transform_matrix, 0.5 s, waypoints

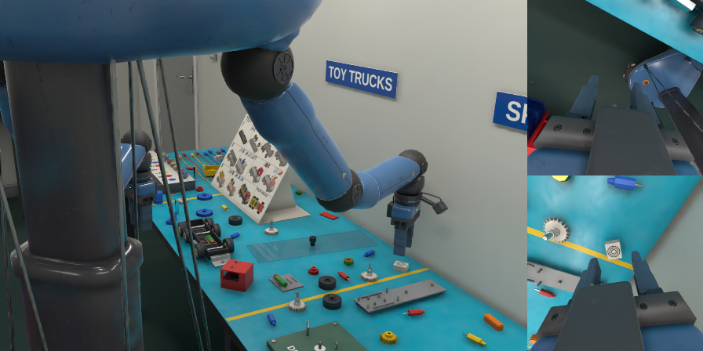R 581 -479 66, 0 0 -100, 96 -28 0, 51. L 487 216 91, 0 0 -100, -60 -80 0, 52. Base. Camera -741 -431 668, 92 23 -31, 24 -97 1
right matrix: 0.276 0.961 0.000 0.581 0.961 -0.276 -0.001 -0.479 -0.001 0.001 -1.000 0.066; gripper: 0.051
left matrix: 0.802 -0.598 -0.001 0.487 -0.598 -0.802 0.002 0.216 -0.002 -0.001 -1.000 0.091; gripper: 0.052
base: 0.000 0.000 0.000

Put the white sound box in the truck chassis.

right matrix: 0.276 0.961 0.000 0.579 0.961 -0.276 -0.001 -0.479 -0.001 0.000 -1.000 0.029; gripper: 0.041
left matrix: 0.802 -0.598 -0.001 0.487 -0.598 -0.802 0.002 0.215 -0.002 -0.001 -1.000 0.091
